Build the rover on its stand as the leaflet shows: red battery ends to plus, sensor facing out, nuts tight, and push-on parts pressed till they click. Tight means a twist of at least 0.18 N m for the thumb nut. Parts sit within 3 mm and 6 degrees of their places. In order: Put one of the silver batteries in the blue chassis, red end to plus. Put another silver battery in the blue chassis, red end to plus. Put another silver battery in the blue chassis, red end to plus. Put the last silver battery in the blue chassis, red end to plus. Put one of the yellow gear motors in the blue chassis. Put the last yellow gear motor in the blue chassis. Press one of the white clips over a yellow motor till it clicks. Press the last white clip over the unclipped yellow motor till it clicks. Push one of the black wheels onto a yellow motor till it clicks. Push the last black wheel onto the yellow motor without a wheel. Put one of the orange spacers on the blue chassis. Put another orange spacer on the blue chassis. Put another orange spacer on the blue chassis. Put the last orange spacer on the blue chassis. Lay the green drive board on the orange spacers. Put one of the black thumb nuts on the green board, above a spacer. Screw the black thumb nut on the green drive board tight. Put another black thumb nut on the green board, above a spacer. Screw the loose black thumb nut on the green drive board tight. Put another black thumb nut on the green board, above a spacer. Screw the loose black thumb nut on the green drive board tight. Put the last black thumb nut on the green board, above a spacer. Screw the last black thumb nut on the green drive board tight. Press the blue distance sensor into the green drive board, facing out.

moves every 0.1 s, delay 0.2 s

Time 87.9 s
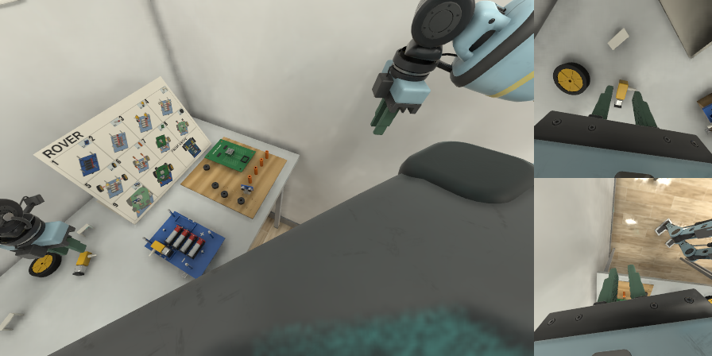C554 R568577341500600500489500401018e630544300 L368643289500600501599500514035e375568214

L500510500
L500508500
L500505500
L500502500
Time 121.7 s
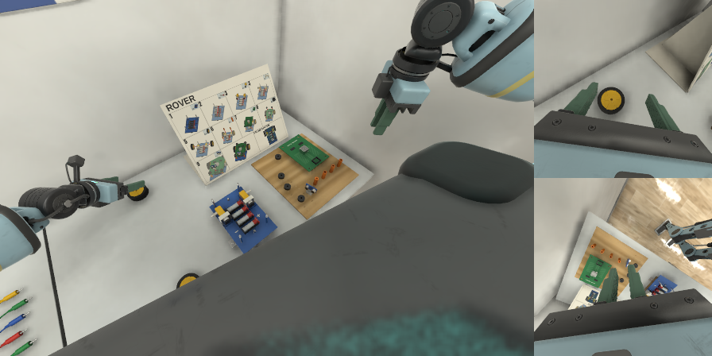C554 R569577341500600500489500401018e630544300 L390633342514566574598500481085e381564232

L497516500
L500511500500501500500
L500508500
L500505500
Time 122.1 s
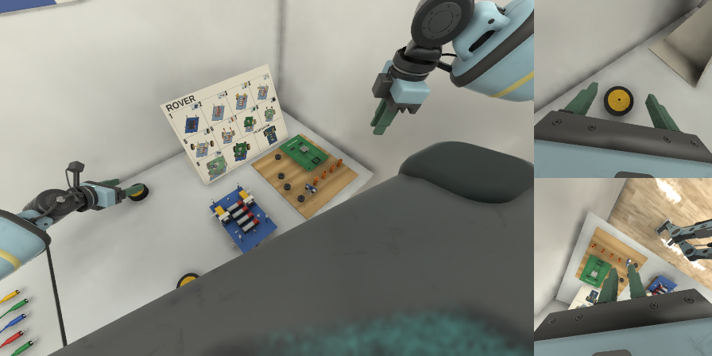C554 R568577341500600500489500401018e630544300 L386639343518564574597501475085e385574232

L500503500
hold
hold
L500500500
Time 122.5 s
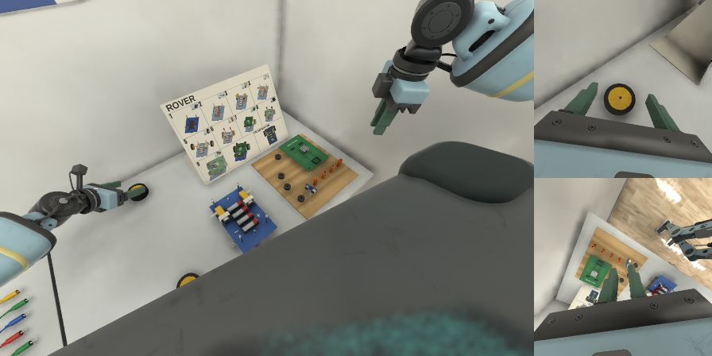C554 R568577341500600500489500401018e630544300 L386642343519564574597501475085e387576233

hold
L500501500
L499508501
L499517501500501500500
L500519501
L500516500
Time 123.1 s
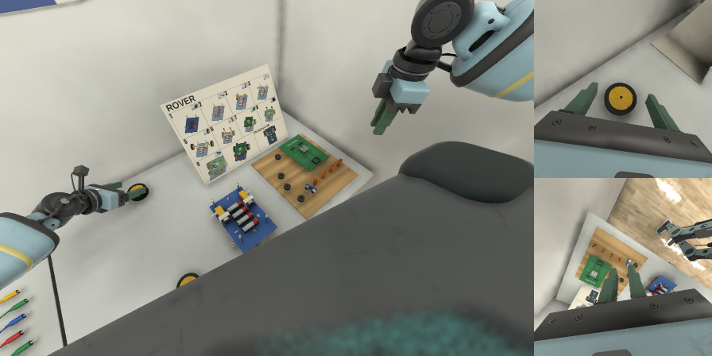C554 R568577341500600500489500401018e630544300 L386644344519564574597501474085e388577233

L499511500
L500508500
L500505500
L500504500
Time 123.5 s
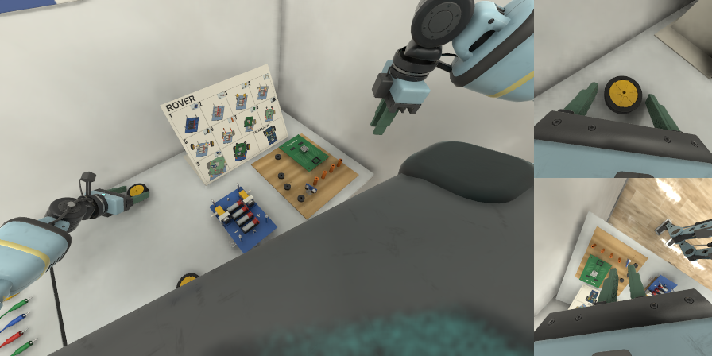C554 R568577341500600500489500401018e630544300 L386650344520564574596501474085e392583235

hold
L500500500
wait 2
L500500500500500500460
L500500500500500500460
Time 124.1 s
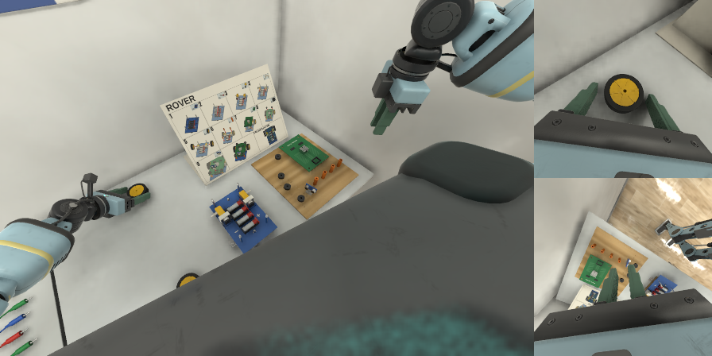C554 R568577341500600500489500401018e630544300 L386652344520564574596501474085e393584236

L500500500500500500460
L500500500500500500460
L500500500500500500490
L500500500500500500490
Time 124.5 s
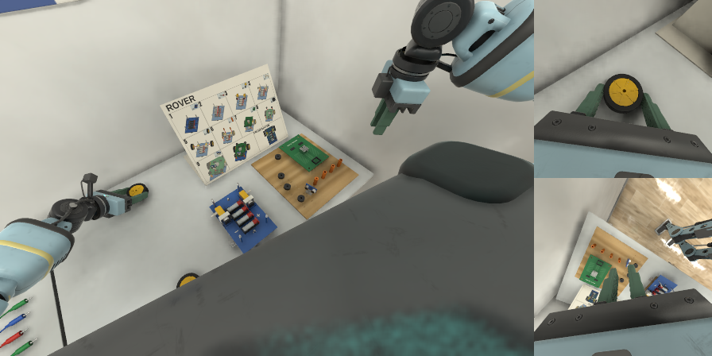C554 R568577341500600500489500401018e630544300 L386652344520564574596501474064e393584236

L500499500500500500490
L502491499
L504482499
L505483498499497500500
L505492497497495500500
L506497497495493501500
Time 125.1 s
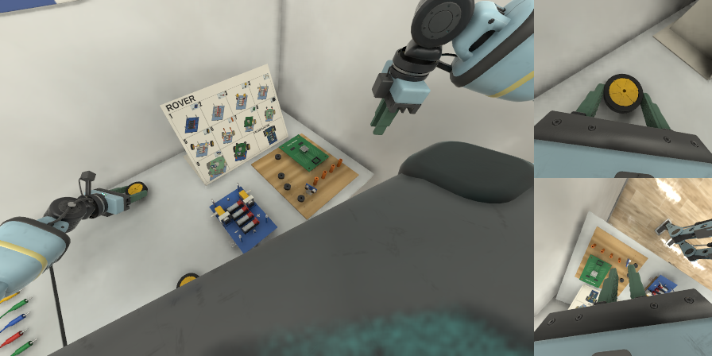C554 R568577341500600500489500401018e630544300 L387648344519564574597501474064e390581234

L505498497495493501500
L505497497495493500500
L504498496494492500500
L504497496495492500500
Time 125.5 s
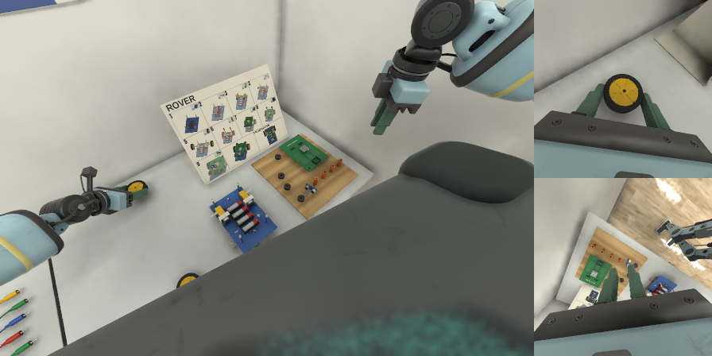C554 R568577341500600500489500401018e630544300 L389645342512568572599501483064e386571235

L507497495494490500500
L511497492490485500500
L512495492488481499500
L513496490488480499500
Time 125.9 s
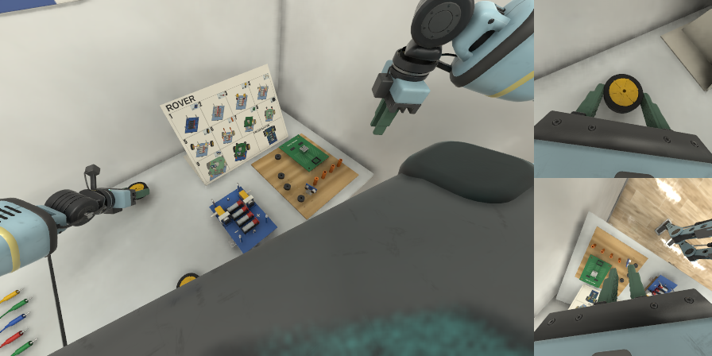C554 R568577341500600500489500401018e630544300 L391644340503574567600500495064e385562239

L518496488486476497500
L527494483481469494500
L534493478478463490500
L538492477478461486500
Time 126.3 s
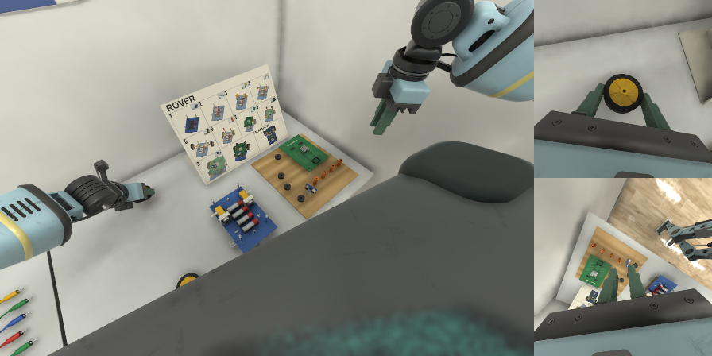C554 R568577341500600500489500401018e630544300 L398642336487585550596499527064e387561242

L539492478480461483500
L541491479483461480500
L543490480486461478500e505503504
L543489481490461476500
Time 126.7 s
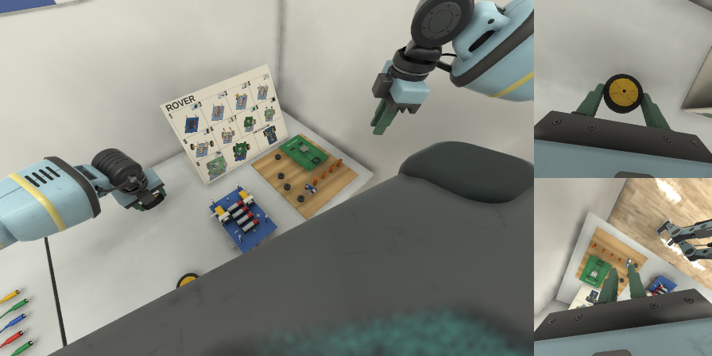C554 R568577341500600500489500401018e630544300 L413639326486598513566499575064e394560251

L544488483493461475500
L543488486497460474500
L541488489501460474500
L539489490505461474500
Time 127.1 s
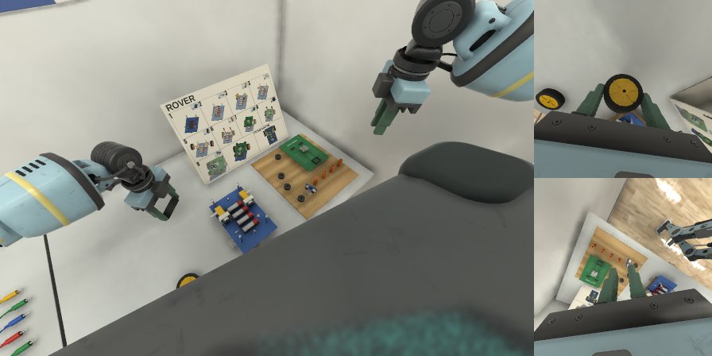C554 R568577341500600500489500401018e630544300 L431634318518598499512499599064e394563249

L534493493508463476500
L527500495509467480500
L521508497508476485500
L515518497505488492500
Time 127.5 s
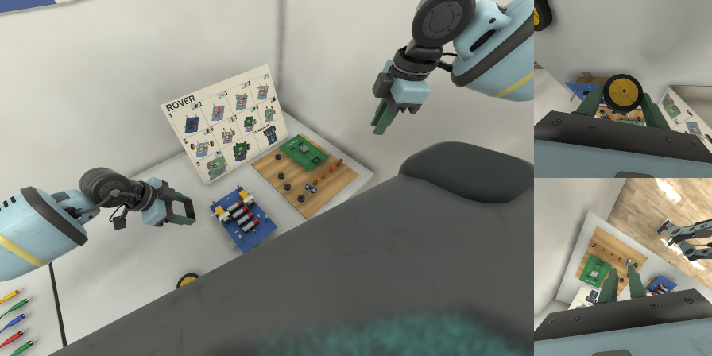C554 R569577341500600500489500401018e630544300 L448630314546586525455498589064e385570235

L509523497e505512497
L504520499
L501513500
L500510499
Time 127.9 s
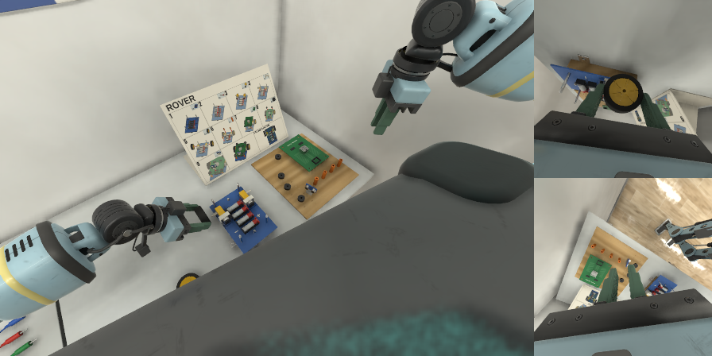C554 R569577341500600500489500401018e630544300 L455637312549576541436499577064e385578228

L500506500
L500504500
hold
hold
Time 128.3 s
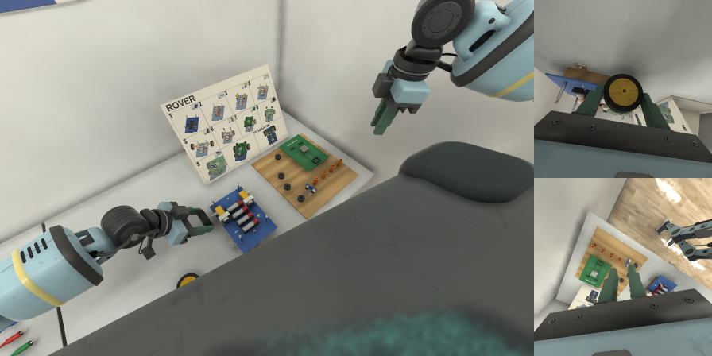C554 R568577341500600500489500401018e630544300 L455642312549576541437499577064e386580228

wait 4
L500501501
L500502501500500501500
L500502500
L500502500
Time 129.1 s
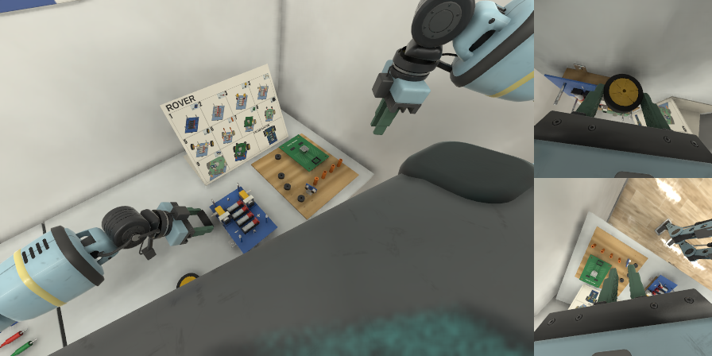C554 R568577341500600500489500401018e630544300 L455642313549576541437499577064e386580228

L501501502
L503500503
L504499503
L503500502
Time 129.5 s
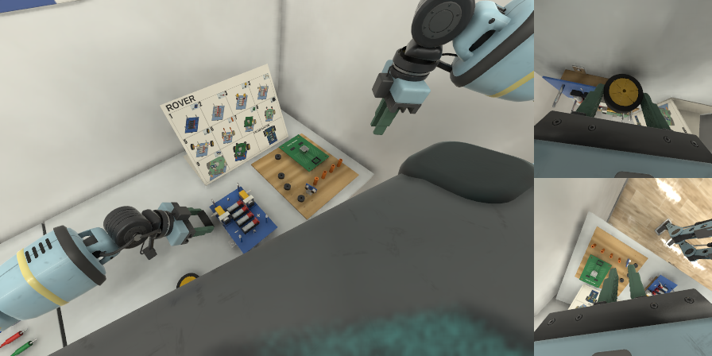C554 R568577341500600500489500401018e630544300 L455643313549577541437499577064e387581229

L502500502
L503500502
L503500503
L502500502
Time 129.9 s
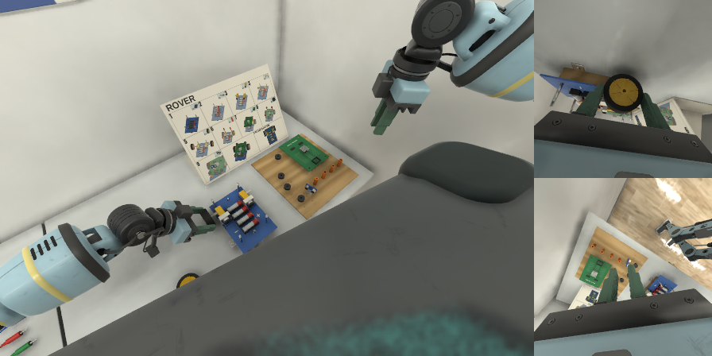C554 R568577341500600500489500401018e630544300 L457643314549577541437499577064e388581230

L501500501
hold
hold
L502500502
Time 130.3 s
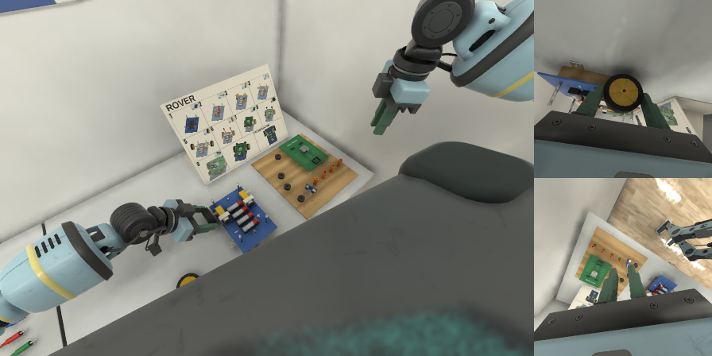C554 R568577341500600500489500401018e630544300 L458643315549577541437499577064e389581231

L504500503
L505500504
L505500504
L506499505500500500500
L508499506
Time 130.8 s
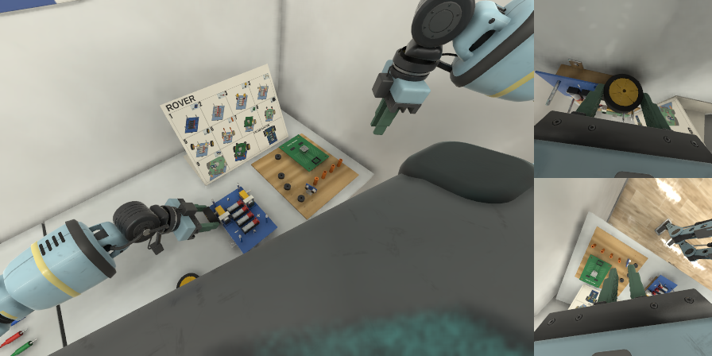C554 R568577341500600500489500401018e630544300 L459643316548577541436499577064e390582232

L509499507
L510499508
L511499509
L512499509
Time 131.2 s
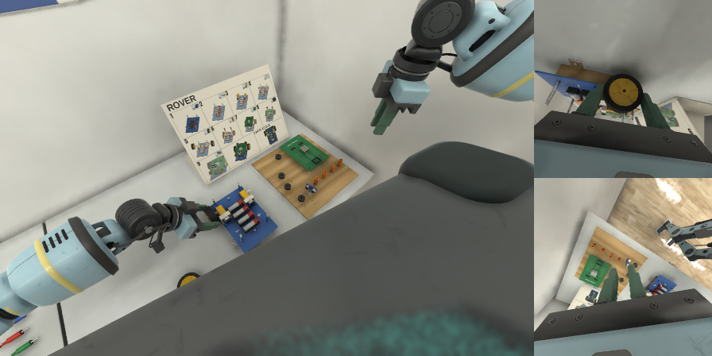C554 R569577342500600500489500401018e631544301 L459643316547578540436499577064e391582234

L511499509
hold
hold
L506499505e500500500
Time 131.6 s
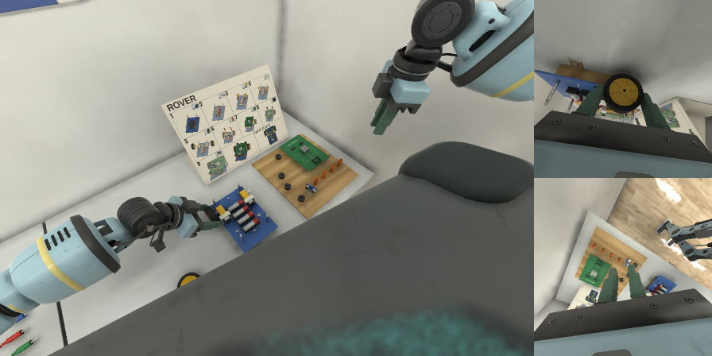C554 R569577342500600500489500401018e631544301 L460643317547579539436499577064e391582235

L502499501503500498514e497499497
L501499501
hold
hold
hold
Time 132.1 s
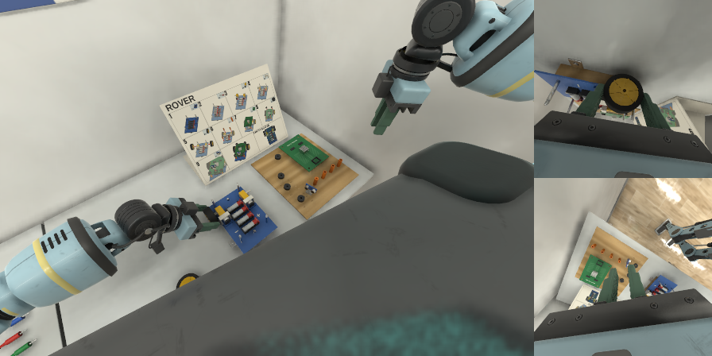C554 R568577341500600500489500401018e630544300 L459643316547578541436499577064e390581233

hold
hold
hold
L499498499
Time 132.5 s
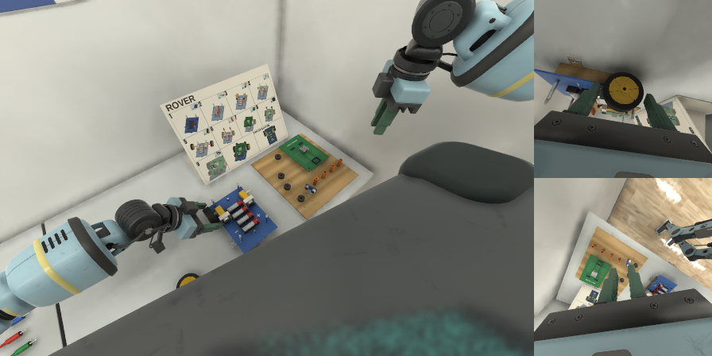C554 R568577341500600500489500401018e630544300 L459643316548577541436498577078e390581233

L494491495
L489482491
L487474489
L487470489499502501500
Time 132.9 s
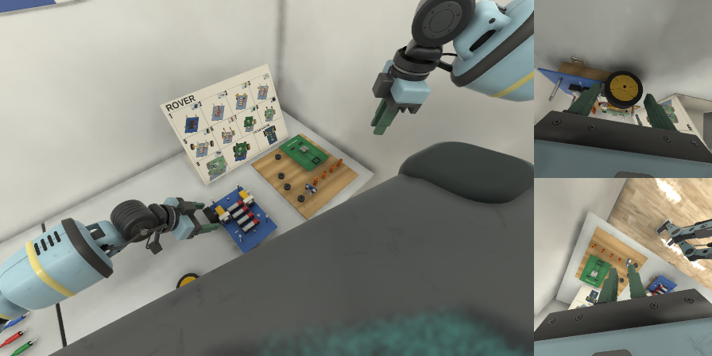C554 R568577341500600500489500401018e630544300 L458640315548577542436498577078e389580232

L483473486496508505500
L478477480492515511500
L469481472488523520500e490462509
L461483466487530527500
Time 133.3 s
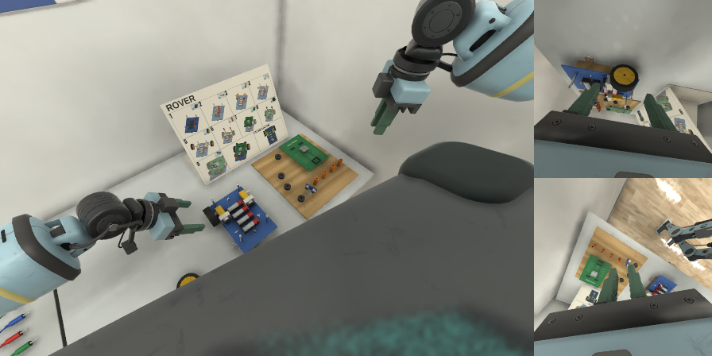C554 R568577341500600500489500401018e630544300 L451629309547581535442498582078e382573228

L457483466489531529500
L459484469492529528500
L466487477495523523500
L475491484498517517500
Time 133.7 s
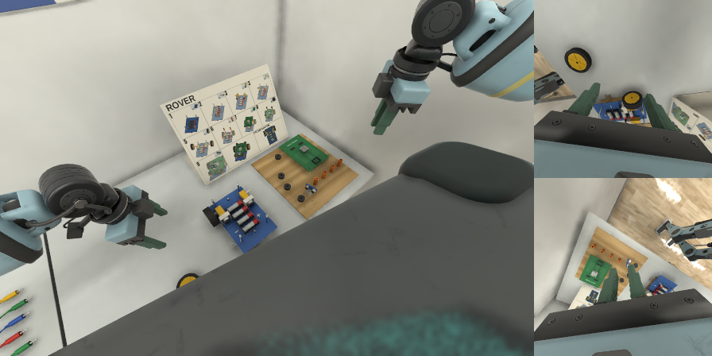C554 R569577341500600500489500401018e630544300 L434621295520598506481498598078e379558230

L486495491499509510500
hold
hold
hold
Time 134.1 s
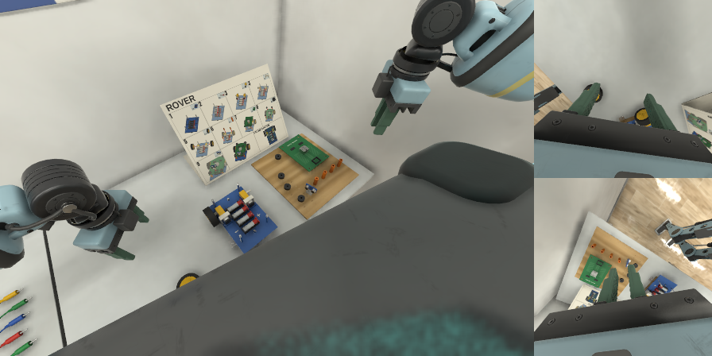C554 R569577341500600500489500401018e630544300 L425617289499600501502499600078e377551230

hold
B499500501
B494499510
B486497527
B477495545
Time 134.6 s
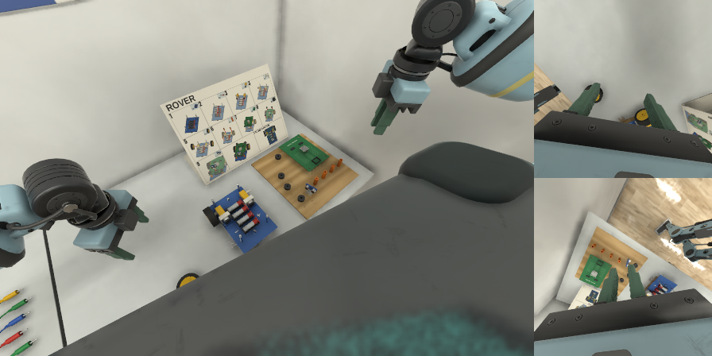C554 R569577341500600500489500401018e630544300 L425617289499600501502499600078e377550230

B472494554
B471494554
B476495545
B485497529
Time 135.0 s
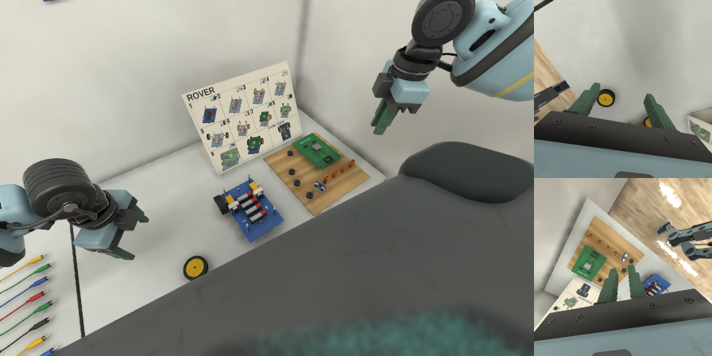C554 R569577341500600500489500401018e630544300 L425617289499600501502499600078e377550230

hold
hold
hold
hold
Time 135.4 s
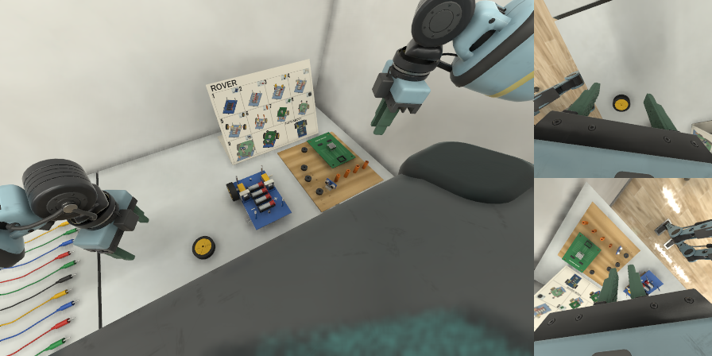C554 R568577341500600500489500401018e630544301 L425617289499600501502499600078e377551231

hold
hold
hold
R483509496500489496505
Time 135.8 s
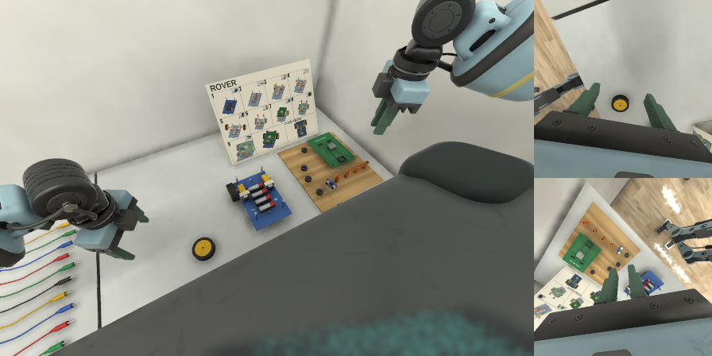C554 R568577341500600500489500401018e630544300 L425617289499600501502499600078e377551230

R466518492500477493512e471528531
R454523491501470491500e461525537
R449524492502467490507e456515538
R446525492504466489500e452506537
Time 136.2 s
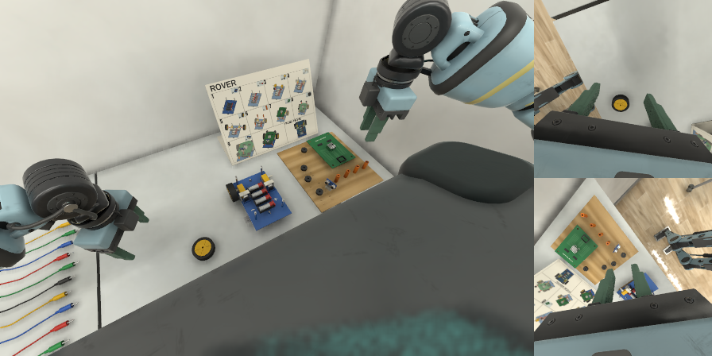C554 R561581340505600500506500400030e624550307 L425617289499600501502499600078e377551230

R446525492505466490506e450499533
R447525491506465491500e450492529
R447527490507465492507e449488525
R447526488509465493500e447483522
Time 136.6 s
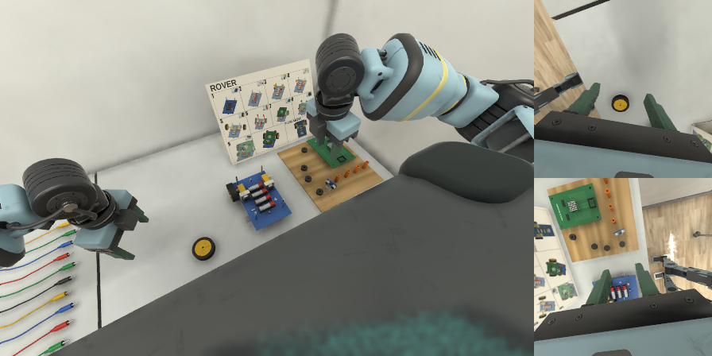C554 R538591337518598512554500416043e604554323 L425617289499600501502499600078e377550230

R447526485510464495507e445485517
R448527482510464496500e446499511
R448525479511465497507e447509505
R449526474511465499500e450513501
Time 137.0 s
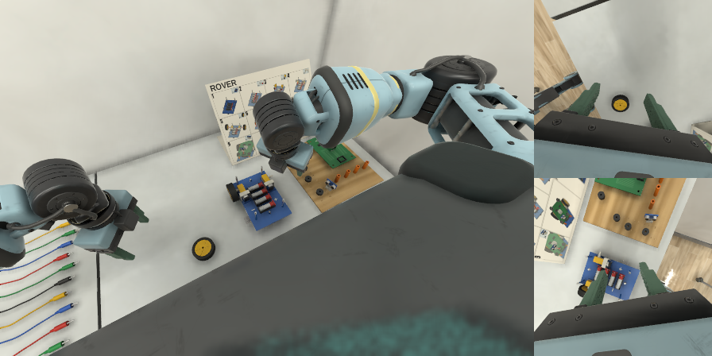C554 R515603331517592535589500455057e580548332 L425617289499600501502499600078e377551230

R449527470511464501507
R450527467511464502500
R451525464510465503506
R452525462510465505500
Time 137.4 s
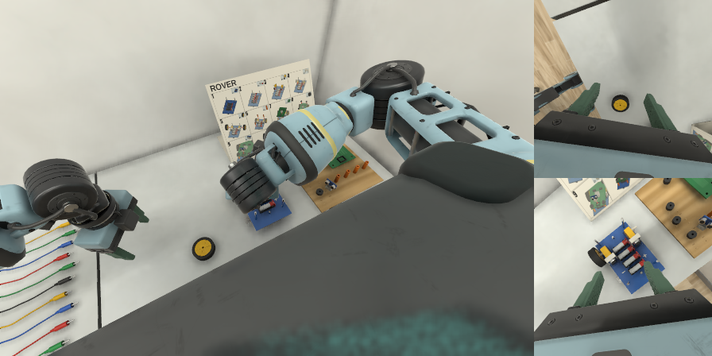C554 R492614321496584554600500508071e557553333 L425617289499600501502499600078e377551230

R453525461509465507507
R455524461508465508500e473511490
R459524463507466509500e478510490
R469524473504476507500
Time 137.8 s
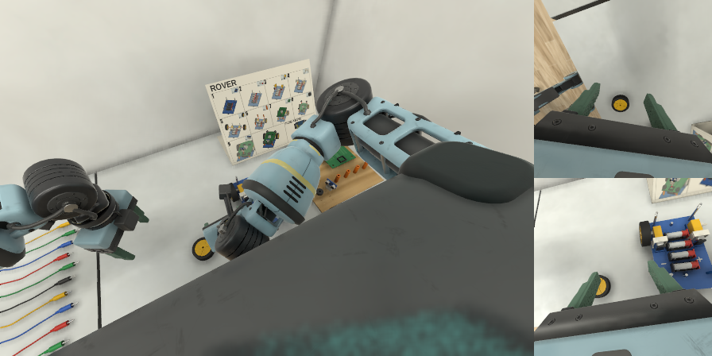C554 R471625306461573556582500557084e540559329 L425617289499600501502499600078e377551230

R480523484502487504500
R490519493
R497515498
R500511500499500500500
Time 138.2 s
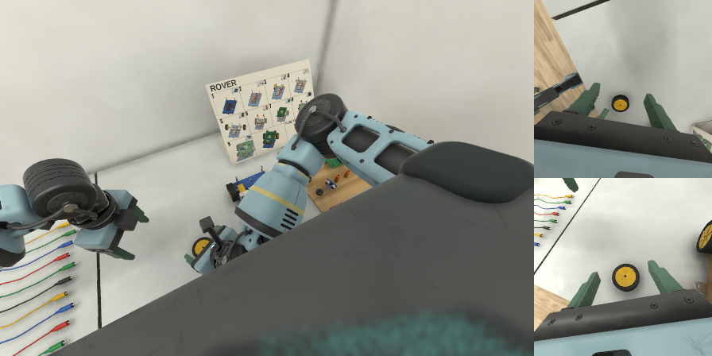C554 R457635294437564543556500583084e532564325 L425617289499600501502499600078e377551230

R501508500
R501505500
R500503500
hold
